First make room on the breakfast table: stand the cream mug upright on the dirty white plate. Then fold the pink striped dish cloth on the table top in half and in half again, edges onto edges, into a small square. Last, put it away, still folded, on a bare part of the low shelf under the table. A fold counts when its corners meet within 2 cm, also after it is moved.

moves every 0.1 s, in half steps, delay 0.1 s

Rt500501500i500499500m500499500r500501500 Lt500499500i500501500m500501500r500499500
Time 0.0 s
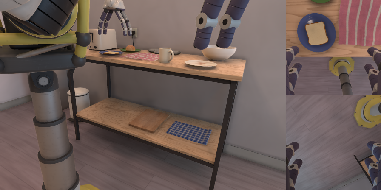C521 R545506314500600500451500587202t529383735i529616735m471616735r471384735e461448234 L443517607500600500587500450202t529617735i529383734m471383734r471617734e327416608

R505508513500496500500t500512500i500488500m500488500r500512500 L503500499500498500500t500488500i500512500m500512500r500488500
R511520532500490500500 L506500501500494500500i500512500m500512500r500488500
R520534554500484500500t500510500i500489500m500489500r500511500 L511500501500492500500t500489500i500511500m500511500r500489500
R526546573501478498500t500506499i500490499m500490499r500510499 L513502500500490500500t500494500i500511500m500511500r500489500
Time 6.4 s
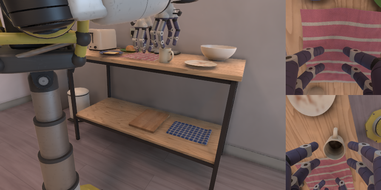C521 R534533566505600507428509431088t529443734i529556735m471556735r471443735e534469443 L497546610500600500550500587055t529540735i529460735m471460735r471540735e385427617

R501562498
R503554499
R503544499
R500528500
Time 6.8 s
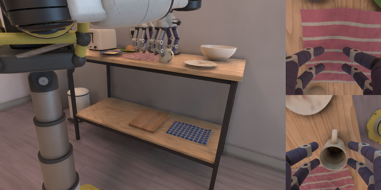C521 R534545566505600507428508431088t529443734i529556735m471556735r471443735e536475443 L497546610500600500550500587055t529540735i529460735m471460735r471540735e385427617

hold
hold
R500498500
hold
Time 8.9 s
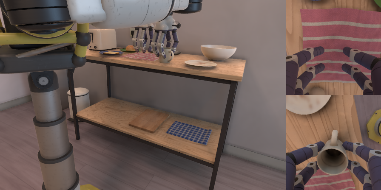C521 R534547566504600508428508431052t530462734i529540734m471538734r471463734e536476442 L497546610500600500550500587055t529540735i529460735m471460735r471540735e385427617

hold
hold
hold
R500476500
R501454498
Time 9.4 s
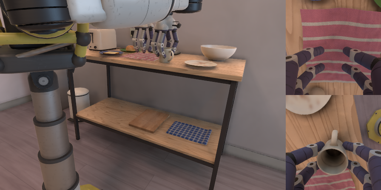C521 R534545566504600508428508431052t530462734i529540734m471538734r471463734e536475442 L498546610500600500550500587055t529540735i529460735m471460735r471540735e385427617

R515436492
R533436483
R560456474
R579480467
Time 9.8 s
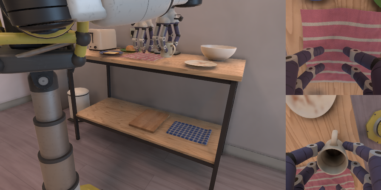C521 R539534564505600508428509431052t530462734i529540734m471538734r471463734e537469440 L497546610500600500550500587055t529540735i529460735m471460735r471540735e385427617

R587500463
R585502464
R583498463
R583496463
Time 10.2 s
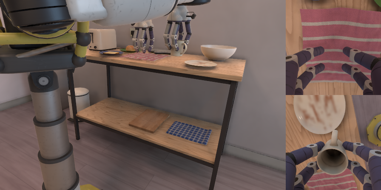C521 R556533556504600508428508431052t530462734i529540734m471538734r471463734e543469433 L498546610500600500550500587055t529540735i529460735m471460735r471540735e385427617

R585498464
R587500463
R585498464
R580500464
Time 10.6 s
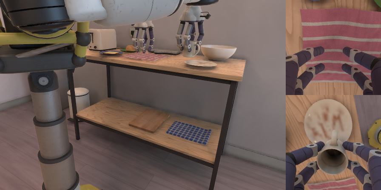C521 R575533548503600508428508431052t530462734i529540734m471537734r471463734e547470428 L498546610500600500550500587055t529540735i529460735m471460735r471540735e385427617

R569520469
R553540479i501466489m501468489r501530490
R528548489
R508540497
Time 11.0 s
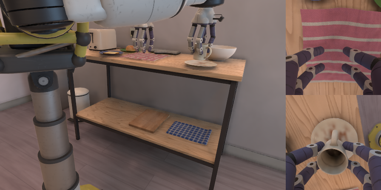C521 R588540543503600508428508431052t530462734i529540734m471537734r471463734e550474425 L498546610500600500550500587055t529540735i529460735m471460735r471540735e385427617

R498522499i501466489m501468489r501530490
R497506501i501466489m501468489r501530490
Ri501466489m501468489r501530490
Ri501466489m501468489r501530490
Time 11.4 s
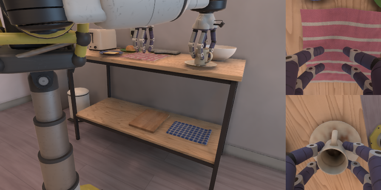C521 R588543542504600508428508431052t530462734i529540734m471537734r471463734e551475424 L497546610500600500550500587055t529540735i529460735m471460735r471540735e385427617

Ri501466489m501468489r501530490
Ri501466489m501468489r501530490
Ri502466489m502468489r502530490
Ri502466489m502468489r502530490
Ri502466489m502468489r502530490
Ri502466489m502468489r502530490
Ri502466489m502468489r502530490
R500500500i502466489m502468489r502530490
R500502500i502466489m502468489r502530490
R500506500i502466489m502468489r502530490
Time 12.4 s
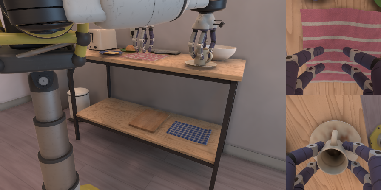C521 R588544543504600508428508431052t530462734i529540734m471537734r471463734e551475424 L497546610500600500550500587055t529540735i529460735m471460735r471540735e385427617

R500508500i502466489m502468489r502530490
R500508500i502466489m502468489r502530490
R500508500i502466489m502468489r502530490
R500498500i502466489m502468489r502530490
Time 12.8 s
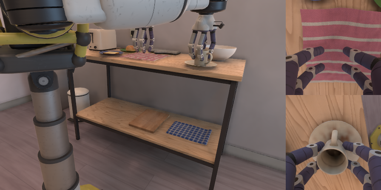C521 R588545543504600508428508431052t530462734i529540734m471537734r471463734e551476424 L497546610500600500550500587055t529540735i529460735m471460735r471540735e385427617

Ri502466489m502468489r502530490
Ri502466489m502468489r502530490
Ri502466489m502468489r502530490
Ri502466489m502468489r502530490
Ri502466489m502468489r502530490
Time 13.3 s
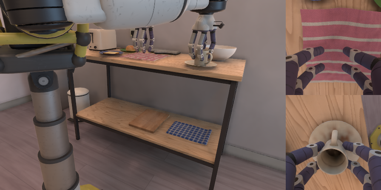C521 R588545543504600508428508431052t530462734i529540734m471537734r471463734e551476424 L497546610500600500550500587055t529540735i529460735m471460735r471540735e385427617

R498500499t499517495i502474492m502476492r502523493 L503502499
Rt500506498i501491498m501492498r501508498 L518512495
Rt500499500i500501500m500501500r500499500 L533524492
Rt500497500i500503500m500503500r500497500 L535536493
R502498501t500495500i500505500m500505500r500496500 L525542494
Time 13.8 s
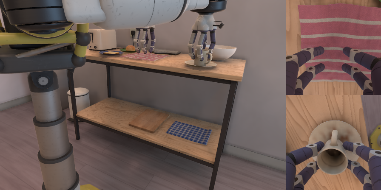C521 R588545543505600508428508431055t531461734i529541734m471539734r471461734e551476424 L502549609499600500550501587055t529540735i529460735m471460735r471540735e392428616

R499484502t499488500i500512500m500513500r500487500 L513536497
R499466502t499488500i500511500r500486500 L503526499
R498444499t499493500i500506500m500508500r500491500 L498512499
R496432498i500501500r500498500
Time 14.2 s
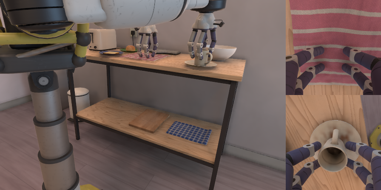C521 R588540543504600508428508431078t530448734i529552734m471551734r471448734e550473425 L505556608499600500549501587055t529540735i529460735m471460735r471540734e395430616

R482434505 L500502500501500498500
R467446508
R462464508
R471476508
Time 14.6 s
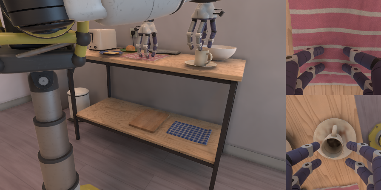C521 R582527544505600508428509431078t530448734i529552734m471552734r471448734e548466425 L504556608500600500549500587055t529540735i529460735m471460735r471540735e395430616

R487488505
R495496502
hold
hold
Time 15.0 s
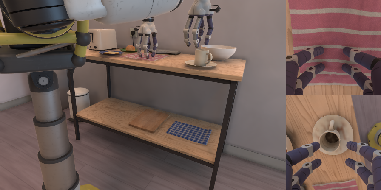C521 R581525544505600508428509431078t530448734i529552734m471552734r471448734e548465426 L504556608500600500549500587055t529540735i529460735m471460734r471540735e395430616

hold
hold
Rt500511500i500489500m500489500r500511500 L505504480
L509504460e514496494
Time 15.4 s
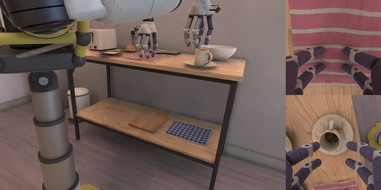C521 R581525544504600508428508431074t530450734i529550734m471550734r471450734e548465426 L505556607500600500549500587055t529540735i529460734m471460734r471540735e395429616

Rt500500501i500499500m500499500r500501500 L510504443e521494488
Rt500505499i500491498m500491498r500509498 L511504436e524494487
Rt500503500i500497500m500497500r500503500 L513504433e521510497
Rt500510498i500487498m500487498r500513498 L515504434m500498501e521516502
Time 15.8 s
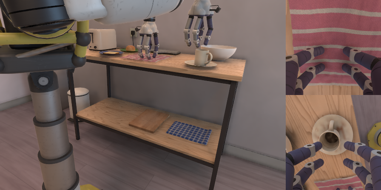C521 R581525544504600508428508431056t530459734i529540733m471540733r471460733e548465426 L507556594500600501549499587054t529540735i529460734m471461734r471540735e399429614

Rt500516496i500478494m500478494r500521494 L514504436e525508494
Rt500503500i500496500m500496500r500504500 L513504433i500498501m500497501
Rt500494502i500508503m500509503r500492503 L513504433
R497500501t500490503 L512504435e531494482
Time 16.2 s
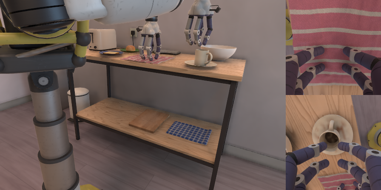C521 R581525544504600507428508431041t530465733i529532733m471531733r471468733e547465426 L510556581500600501549499587055t529540735i529460734m471461734r471540735e405428611

R488500505500498500500m500509502 L513504433m500497501e529514494
R478500509500496500500i500503500 L513504433m500497501e526532506
R465500516497492501500 L513504437i500498500m500497501e523540511
R454500520497490501500r500499500 L513502442m500497501e522544513
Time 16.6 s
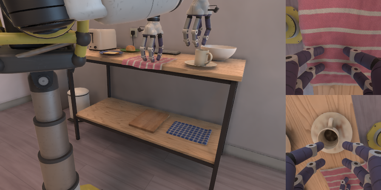C521 R576525546504600507430508429054t530460734i529540735m471540735r471461735e546465428 L513556568500600501549499587055t529540735i529460735m471460735r471540735e411432611

R446500524497490501500 L505490462e509526509
R441502524497490501500 L495474488e489504508
R437504525496488503500 L478462518i500501500m500500499
R436506526496488503500 L459462542m500502499
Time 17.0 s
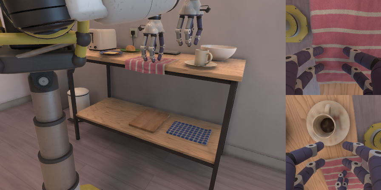C521 R564525551503600505436506423054t530460734i529540734m471540735r471460735e543465433 L512551564500600501549499587057t529540735i529458735m471458735r471540735e410434612

R436516526496488503500 L442476563
R438522525495488502500 L433486572i500501500
R444528524496490503500 L431494573
R446532523497492501500 L437494569
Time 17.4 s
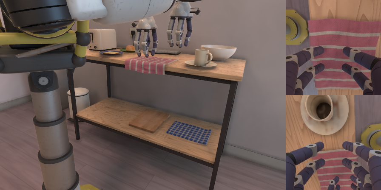C521 R551530556501600503443503418054t530460734i529540734m471540735r471460735e538467438 L499547578501600500550499587055t529540735i529459735m471459734r471540735e391434619

R450538520497494501500 L448494555
R450540520497494501500 L465494539501498503500
R453544519498492504500 L481498520
R455544518498492504500 L495500506
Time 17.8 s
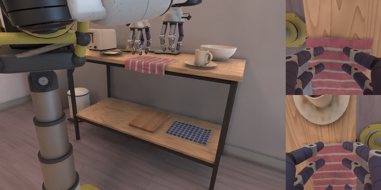C521 R540538560501600501447501415054t530460734i529540734m471540735r471460735e535471443 L491546587501600499549500587055t529540735i529460735m471459734r471540735e380435623

R461540516499494502500
R467532513500496500500
R473526509499496502500
R483518507
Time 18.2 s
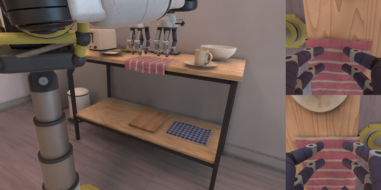C521 R533546563500600500450500413054t530460734i529540734m471540735r471460735e532475446 L491546587500600500549500587055t529540735i529460735m471459734r471540735e381435622

R493508505
L500500500
hold
hold
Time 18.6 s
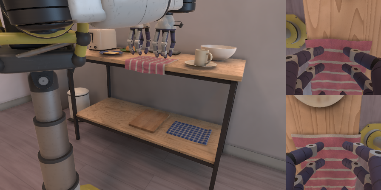C521 R532547564500600500451500413054t530460734i529540734m471540735r471460735e532476447 L491546587500600500549500587055t529540735i529460735m471459734r471540735e381435622

R499516497 L497516492
R500532496501500498500 L495532487500502500500e509514504
R503540495 L496540489e511518505
R502538496 L498538495e509514504
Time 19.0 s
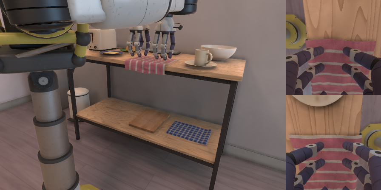C521 R532552563501600500451501413054t530460734i529540734m471540735r471460735e533478445 L490552585500600500550500587055t529540735i529460735m471459734r471540735e383437623

R499530497 L499528497e507510504
R498520499 L499520497e505508503
L500512500
hold
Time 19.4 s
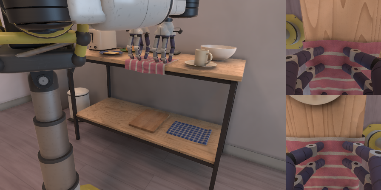C521 R532556563500600500451500413054t530460734i529540734m471540734r471460735e534480445 L490556585500600500550500587055t529540735i529460734m471460734r471541735e384438623

R500506500 L499506502
hold
Rt500505500i500496500m500495500r500505500 Lt500495500i500505500m500504500r500495500
hold
Rt500505500i500496500 Lt500495500m500504500
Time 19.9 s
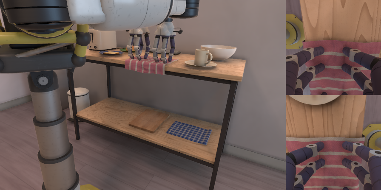C521 R532556563500600500450500413048t530464734i529537734m471537734r471463734e534481445 L490556585500600500550500587049t529537735i529463734m471462734r471537734e384438623

Rt500505500i500496500m500496500r500505500 Lt500495500i500504500m500504500r500495500
R500508500t500505500i500496500m500496500r500505500 Lt500495500i500504500m500504500
Rt500505500m500496500 Lt500495500m500504500r500496500
Rt500505500i500496500m500496500r500504500 Lt500495500i500504500m500504500r500496500
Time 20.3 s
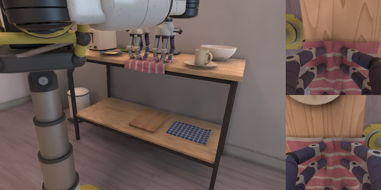C521 R532556563500600500450500413038t530470734i529533734m471533734r471468734e534481445 L490556585500600500550500587039t529531735i529467734m471466734r471533734e384438623

Rt500504500m500496500r500504500 Lt500495500m500504500r500496500
Rt500504500i500497500r500504500 Lt500495500i500504500m500504500r500496500
Rt500504501i500497501m500501501r500504501 Lt500495500m500504500r500496500
R500506500t500504501i500497501r500504501 L500508500t500495500i500503500m500504500r500496500
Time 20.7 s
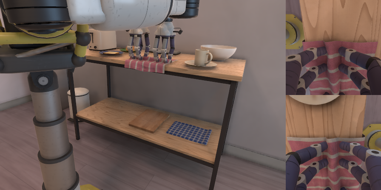C521 R532556563500600500451501413028t530475735i529529734m471530734r471473734e534481445 L490556585500600500550499587028t529524734i529471734m471471734r471527734e384438623

Rt500505500i500496500r500504500 Lt500495500i500503500r500496500
R500508500t500506499i500495500r500505500 L498506499i500503501m500499501r500496501
Rt500506500i500495500r500505500 L497506501t500496501i500503501r500496501
Rt500505500i500496500r500505500 Lt500496500i500503500r500496500
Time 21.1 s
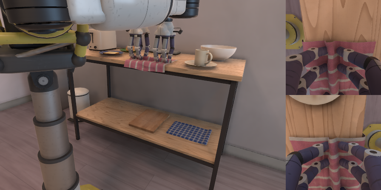C521 R532556563500600500450500413018t530481734i529525734m471530734r471478734e534481445 L490556585500600500550499587021t529520735i529474734m471473734r471523735e384438623

Rt500505500i500496500r500505500 Lt500495500i500504500r500495500
Rt500505500i500496500r500505500 Lt500495500i500505500r500495500
Rt500505500i500496500r500505500 Lt500495500r500495500
Rt500505500i500496500r500505500 Lt500495500i500504500r500495500
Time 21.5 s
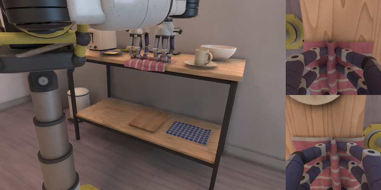C521 R532556563500600500450500413008t530487735i529521734m471530734r471484734e534481445 L490556585500600500550500587009t529514734i529479734m471472734r471518735e384438623

Rt500505500i500496500r500505500 Lt500495500i500504500r500495500
Rt500505500i500496500r500504500 Lt500496500i500504500r500495500
Rt500505500i500496500r500504500 Lt500496500i500504500r500495500
Ri500495500r500504500 Lt500496500i500504500r500495500
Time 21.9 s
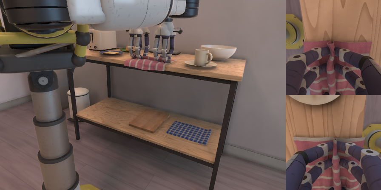C521 R532556563500600500450500413001t530492735i529518735m471530734r471489734e534480445 L490556585500600500550500587001t529509734i529482734m471472734r471512734e384438623

Rt500500499i500499500r500504500 Li500505500r500495500
Rt500500499r500505500 Lt500501500i500501500r500495500
R500508500t500506498i500493498m500495499r500504498 Lt500495498i500507498m500506498r500495498
Rt500515494i500481492m500483494r500515492 Lt500486494i500519492m500519494r500484492
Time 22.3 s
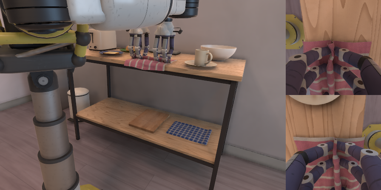C521 R532556563501600500450500413001t530492735i529518735m471530734r471494734e534480445 L490556585500600500550500587000t529508735i529482735m471473734r471506734e384438623

Rt500522490i500469486m500471489r500525486 L499506502t500478489i500530486m500530488r500474485
Rt500524487i500465483m500471488r500526485 Lt500476487i500535483m500529487r500473484
hold
Lt500476488
Rm500474489
hold
R500502500 L498502499
R499482497 L497482496500498500500
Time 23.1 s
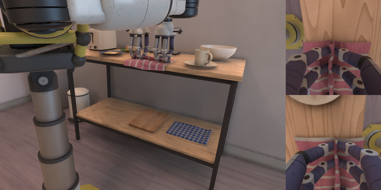C521 R532556563501600500450500413000t530493734i529518734m471523732r471498731e534480445 L490556585500600500550500587000t529507734i529482735m471478733r471503732e384438623

R496458494501498503500 L495458493
R495428488501496503500 L495430488498498499500e478478494
R491418482 L490418484498496499500e478474491
R483422467499498502500 L482422469e479470488
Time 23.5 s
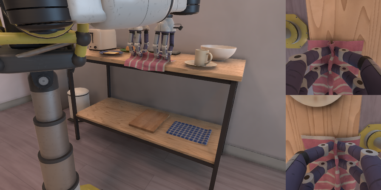C521 R531545561500600501452501412000t530493734i529518734m471523732r471498731e536474443 L489546583501600500548500588000t530507734i529482735m471478733r471503732e380433622

R473434446499498502500 L475432447e485468486
R463446426 L465446427e487468485
R457460414 L457460414e493466483
R452476407 L452476407e497470483
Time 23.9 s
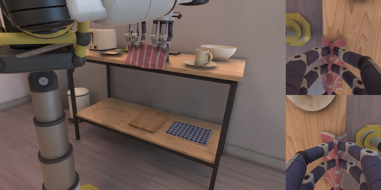C521 R525532549501600502453502412000t530493734i529518734m471523732r471498731e545468430 L483532571501600500547499588000t529507734i529482735m471478733r471503732e376426619

R455490406496502504500 L452490407498502504500e503474484
R455514411 L454516413e513484487
R463538426 L464538429e520494492
R486548471496500504500 L487548476498502504500e520508501
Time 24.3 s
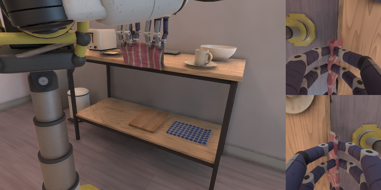C521 R515532530502600503452504413000t530493734i529518734m471523732r471498731e554469417 L473532552501600501548498588000t529507734i529482735m471478733r471503732e377422615

R513542520 L514540525499502502500e513520511
R529530554496500503500 L531528555e505526518
R535522564 L535520564498500499500e498526517
R536518562 L535516564502500496500e497522514
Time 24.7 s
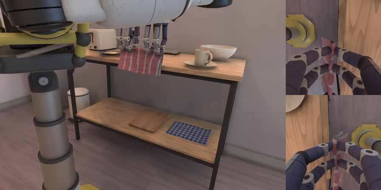C521 R517539535500600502452501412000t530493734i529518734m471523732r471498731e551473423 L476540558500600501549499587000t530507734i529482735m471478733r471503732e379426618

R537520565504500497500 L535518564e501520512
R536524567507500495500 L534524566506500496500e505516507
R535526564509500495500 L535526564e508516506
R536526562510500494500 L536528562507498495500e508516506
